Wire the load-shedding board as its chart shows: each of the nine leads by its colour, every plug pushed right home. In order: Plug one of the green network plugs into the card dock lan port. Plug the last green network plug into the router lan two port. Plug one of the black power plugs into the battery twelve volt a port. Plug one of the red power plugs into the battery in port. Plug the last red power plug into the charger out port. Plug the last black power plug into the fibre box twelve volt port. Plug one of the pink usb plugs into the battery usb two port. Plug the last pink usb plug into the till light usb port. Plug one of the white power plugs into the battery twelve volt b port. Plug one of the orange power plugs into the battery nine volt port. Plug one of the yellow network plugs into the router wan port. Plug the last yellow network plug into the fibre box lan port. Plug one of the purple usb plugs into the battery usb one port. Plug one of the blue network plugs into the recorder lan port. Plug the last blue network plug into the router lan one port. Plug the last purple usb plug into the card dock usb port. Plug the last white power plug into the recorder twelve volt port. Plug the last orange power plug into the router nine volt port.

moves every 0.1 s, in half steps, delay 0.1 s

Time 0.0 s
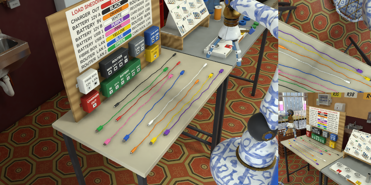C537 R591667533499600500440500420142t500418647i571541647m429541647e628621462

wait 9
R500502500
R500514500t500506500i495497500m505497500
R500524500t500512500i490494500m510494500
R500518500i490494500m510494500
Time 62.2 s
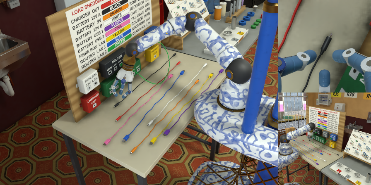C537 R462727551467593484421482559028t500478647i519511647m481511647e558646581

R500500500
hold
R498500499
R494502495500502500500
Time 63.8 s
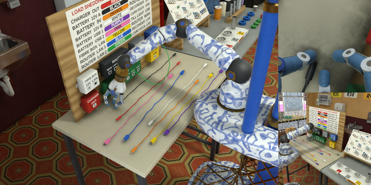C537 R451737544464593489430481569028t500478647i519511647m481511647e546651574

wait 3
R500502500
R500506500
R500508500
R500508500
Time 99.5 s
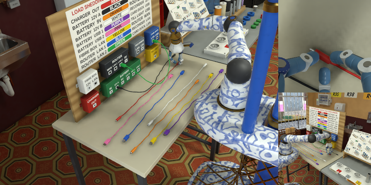C537 R547737642511598515444518419020t500482647i515509647m485509647e613662597

R499504502
R500500500
hold
hold
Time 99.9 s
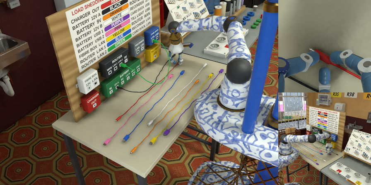C537 R547737642511598515444518419019t500482647i515509647m485509647e612662597

hold
hold
hold
hold
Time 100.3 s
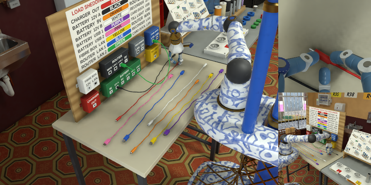C537 R547737642511598515444518419019t500482647i515509647m485509647e612662597

R503498502
R505498504
R505500504
R502504504
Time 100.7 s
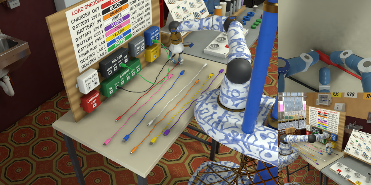C537 R547737642510598515444518419020t500482647i515509647m485509647e613662597

R500506503
R500508500
R502508501
R502508501
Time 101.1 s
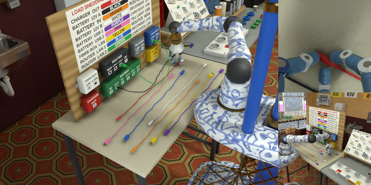C537 R547738643510598515444519419019t500483646i515509647m485509647e613662597

R503508502
R503508502t500498501
R503508502
hold
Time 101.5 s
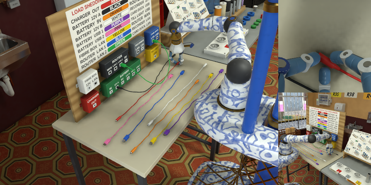C537 R548738643510598516444519419018t500484646i515509647m485509647e613662597

R503508500t500497502
hold
Rt500497502
Rt500498501
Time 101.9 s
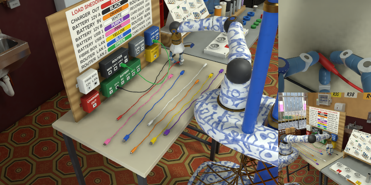C537 R548738644510598516444519419020t500482647i515509647m485509647e613662597

Rt500499501i497498500m503499500
Rt500500501i495497500m504497500
R502508501t500501500m505497500
R502508501501500498500i495497500m505497500
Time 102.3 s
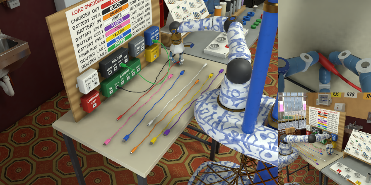C537 R548738644510598516444519419016t500482647i513508647m487507647e613662597

R500506500502500497500t500501500i497498499m502499499
R501506498506500495500t500504499i493496496m506497497
R500506497510500493500t500505498i491495494m507496495
R500504497512500491500i492496495
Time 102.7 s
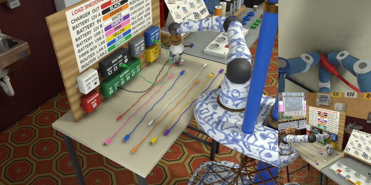C537 R548738644513597520445524420013t500484646i512507647m488506647e612662597

R500502497512500491500t500505498i492496495m507496496
R500494497t500506498i491496495m508496496
R500486500i490495494m509496495
R500480500t500506497i489495494m511496494
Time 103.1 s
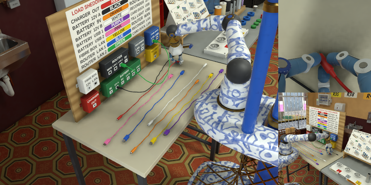C537 R548737644518595526446532422010t500486645i511505646m488505646e610659597

R500478500t500504498m512496494
R500484500
Rm512497494
Ri489496494
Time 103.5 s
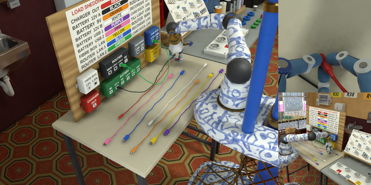C537 R548734644518595526446532422009t500487645i511505646m489505646e610657596

hold
Ri488496494
hold
R502498497t500505498i486495493m515496493
R507490485501498498500t500511494i479491487m521492487
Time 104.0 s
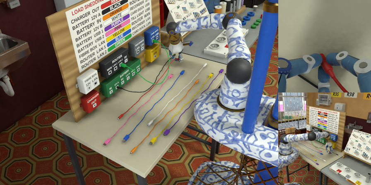C537 R548734644518595526446532422008t500487645i511505646m489505646e610657596

R512480469502494497500i478491486m522492486e520484493
R518466441502490497500t500512494i477491486m523491485e534470486
R523454417504486495500i477490485m524491484e541452476
R519452403506484495500t500512494i476490484e535446471
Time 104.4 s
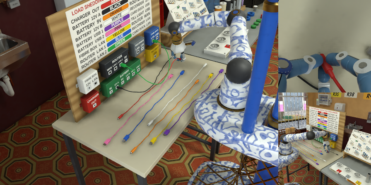C537 R551728634518594529451534420007t500489644i510505646m490505645e615652594

R510454394506482495500e522448471
R498460390506480492500m525491484e505452476
R487466392506478492500t500511494i475490484m525491483e486458482
R476470391506478492500e467462487
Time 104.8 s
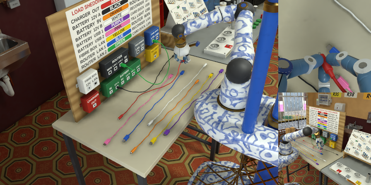C537 R552719611517591538465542416006t500489644i510505646m490505645e621641588

R466476390506476492500e449466491
R456482390508474493500e429470494
R447488394508474493500e411476495
R441492399508472493500i475491483e398480492
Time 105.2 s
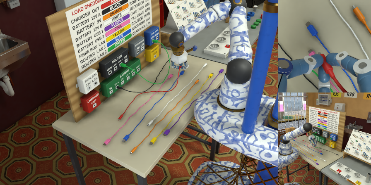C537 R544714588513587547483549414006t500489644i510505646m490505645e610633586

R436498403509472494500e387486486
R431502409511470496500e380492479
R424506414510468497500e381498472
R421510422511468499500t500510495i474491483m526491483e382504463
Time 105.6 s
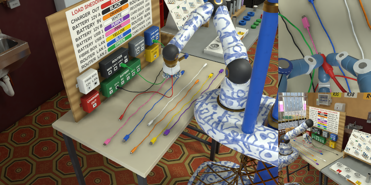C537 R529714568505582557504557418006t500489644i510505646m490505645e585629583

R417514424514466498500e384512457
R412516430516462499500e394520451
R408520439517460501500e405524450
R404522451518458503500e418526452
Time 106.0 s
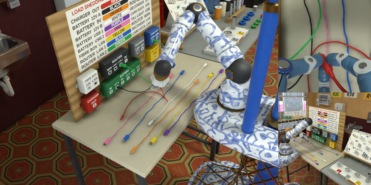C537 R510717552490575565526565429007t500489644i510506646m490505645e559632573

R399524461519454505500e432526458
R398526475521452506500e446528466
R397526487523450510500t500509495m526492482e459528474
R396526501523450513500e471526483
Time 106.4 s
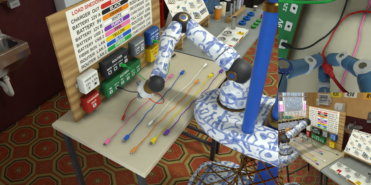C537 R486722545465564569545576453007t500489644i510506646m490505645e543638563

R397522512523454513500e480524493
R411516520520462510500e489522501
R429512524516470509500i474492483m526493483
R455506519508482506500
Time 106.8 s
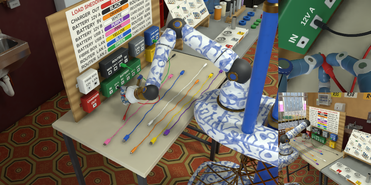C537 R465726547441550564550584481007t500489644i510506646m490505645e537644560

R477502513502492504500
R493500510t500508496
hold
R500498503
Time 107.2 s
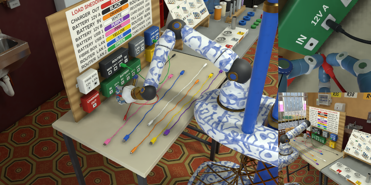C537 R460726549436547561549586485007t500489644i510506646m490506645e537645560

hold
hold
hold
Rt500507496i474493483
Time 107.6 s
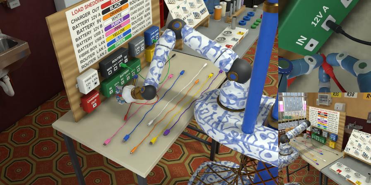C537 R460726549436547561549586485007t500489644i510506646m490506645e537645561

hold
hold
hold
hold
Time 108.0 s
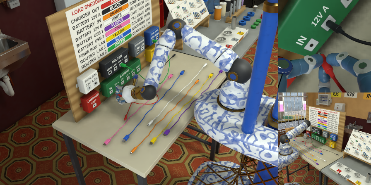C537 R460726549436547561549586485007t500489644i510506646m490506645e537645561

hold
Rt500507497
hold
Ri473493483m527493483
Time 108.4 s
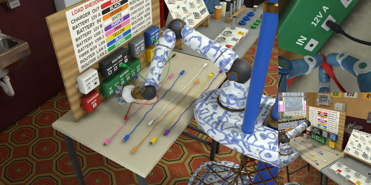C537 R460726549436547561549586485007t500489644i510506646m490506645e537645561

hold
R496500502t500506497
R491498506500498500500m527493482
R484498508
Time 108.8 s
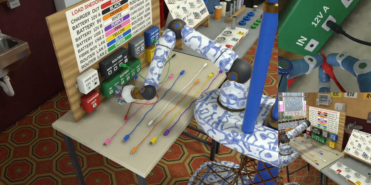C537 R459726549436547561549586485007t500489645i510506646m490506645e537645561

R480498510500498503500m527494482
R483498509
R486498509499498502500
R490498507
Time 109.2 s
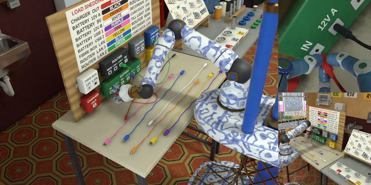C537 R455726551435546561548587486007t500489645i510506646m490506645e537646561

R492500507
R494500505
R494500505t500505498
hold
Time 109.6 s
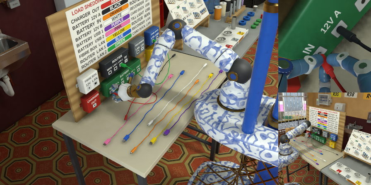C537 R454725552434546560548587486007t500489644i510506646m490506645e538646562

hold
R495502504503498502500
R492502504504498505500
R491502506504498505500i473493482
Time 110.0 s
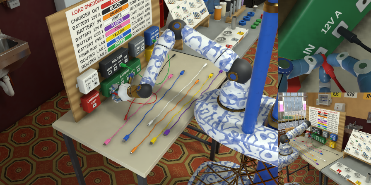C537 R454725553433544560547587487007t500489644i510507646m490506645e538646562

R491502508504498505500t500504498
R491502508505498506500
R488502509505500506500
R487500510504500505500
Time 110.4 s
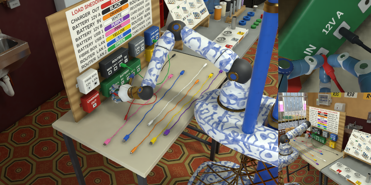C537 R453726553431540560544589491007t500490644i509508645m490507645e537647561

R486500512
Rt500502499
hold
Ri474489483
hold
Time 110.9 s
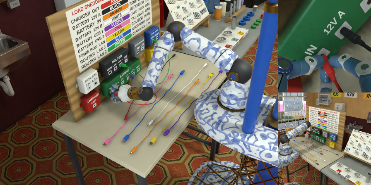C537 R453725553430539561542590491007t500491643i509510645m491508645e536648561

hold
R491500508
R495500506
R500500503
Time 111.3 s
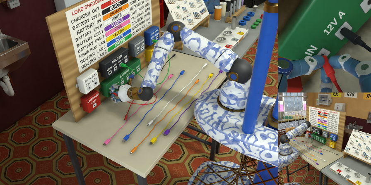C537 R453725553430538561542590491007t500491643i508511645m491509645e536648561

R506500499i474487482
R513500493i473487481m528490481
R520500487i473488480m529490479
R519500489t500508497i477488482m524489482
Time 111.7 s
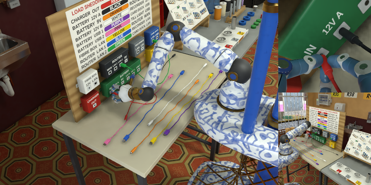C537 R454725552430538561542590492006t500487645i506509645m494508644e536648561

R510500493t500516492i483485486m515486488
R505500496i483486487
hold
hold
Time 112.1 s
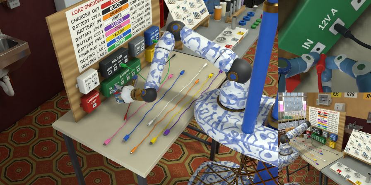C537 R457726550430538561542590492004t500484647i505505644m495504643e536647561

hold
hold
hold
hold
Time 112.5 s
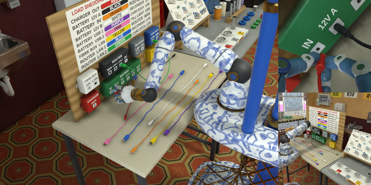C537 R457726550430538561542590491004t500484647i505505644m495504643e536647561

R500500500504498498500
R500500500511496496500
R503500500519492492500
R503502500526488489500
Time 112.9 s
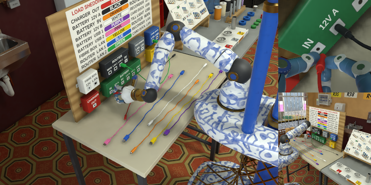C537 R457726551430537561544590496004t500484647i505505644m495504643e536647560

R503502500530488488500
R503502500531486486500
R503502500533486487500
R503502500533486487500
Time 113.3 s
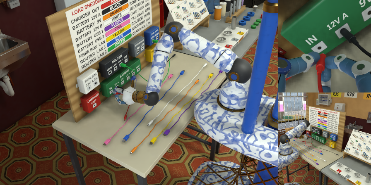C537 R457726550427530562551584519004t500484647i505505644m495504643e534646556

R502502501533486487500
R502500501533486487500
R502500501531486486500
R503502500531486486500
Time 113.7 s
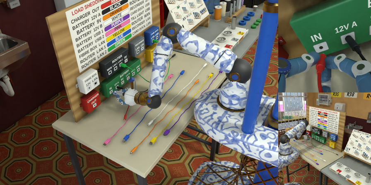C537 R457726551423522560555570544004t500484647i505505644m495504643e531646551

R503502500533486487500
R503502502533486487500
R503502502533486487500
R503500502533486487500
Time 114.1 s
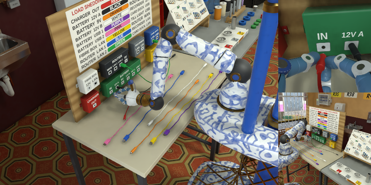C537 R458726551419516557556551565004t500484647i505505644m495504643e530645547

R502500501531488486500
R502502501528488486500
R502502501522490491500
R502500501514494495500
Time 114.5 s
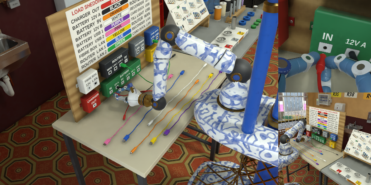C537 R458726551415512552553528580004t500484647i505505644m495504643e529644544

hold
hold
R500500500500500500500
hold
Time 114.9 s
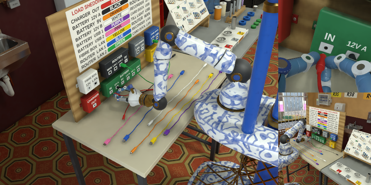C537 R458726551414510550551522583004t500484647i505505644m495504643e528644543

hold
hold
hold
hold
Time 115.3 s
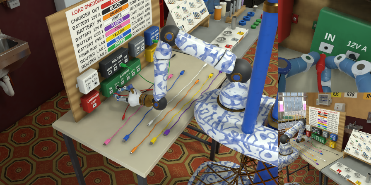C537 R458726551414510550551522583004t500484647i505505644m495504643e528644543

hold
hold
hold
hold
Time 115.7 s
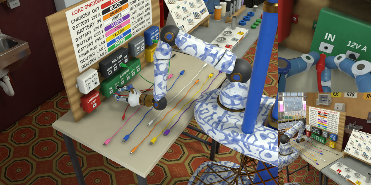C537 R458726551414510550551522583004t500484647i505505644m495504643e528644543

hold
R498498503
R495496506
R493496510
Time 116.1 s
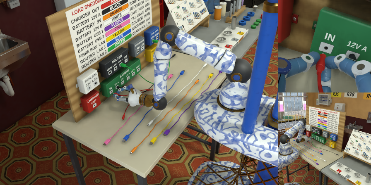C537 R458726551414510550551522583004t500484647i505505644m495504643e528644543

R490496510
R490496510
R492498507
R494500505
